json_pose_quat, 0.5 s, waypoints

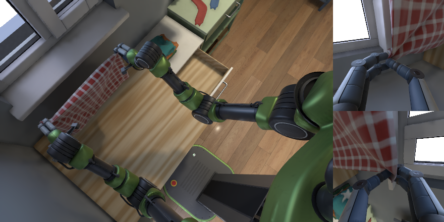R 742 -153 1125, 93 0 -38, 38 0 93, 0, tips 0 -2 141, 12 5 145, -12 4 144. L 742 269 1124, 93 0 -38, -37 17 -91, 0, tips 0 2 140, 12 -9 145, -12 -2 143. Base. Camera 285 133 1918, 15 -24 -96, -79 -61 3
{"right": {"position": [0.742, -0.153, 1.125], "rotation": [0.394, 0.586, 0.589, 0.393], "gripper": 0.000, "thumb": [0.000, -0.002, 0.141], "index": [0.012, 0.005, 0.145], "middle": [-0.012, 0.004, 0.144]}, "left": {"position": [0.742, 0.269, 1.124], "rotation": [0.428, -0.534, 0.635, -0.359], "gripper": 0.000, "thumb": [0.000, 0.002, 0.140], "index": [0.012, -0.009, 0.145], "middle": [-0.012, -0.002, 0.143]}, "base": [0.000, 0.000, 0.000]}

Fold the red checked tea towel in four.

{"right": {"position": [0.713, -0.154, 1.083], "rotation": [0.389, 0.589, 0.591, 0.390], "thumb": [0.000, 0.011, 0.133], "index": [0.012, -0.009, 0.137], "middle": [-0.012, -0.010, 0.137]}, "left": {"position": [0.712, 0.269, 1.083], "rotation": [0.424, -0.536, 0.638, -0.355], "thumb": [0.000, -0.012, 0.132], "index": [0.012, 0.008, 0.137], "middle": [-0.012, 0.007, 0.138]}, "base": [0.001, 0.000, 0.000]}
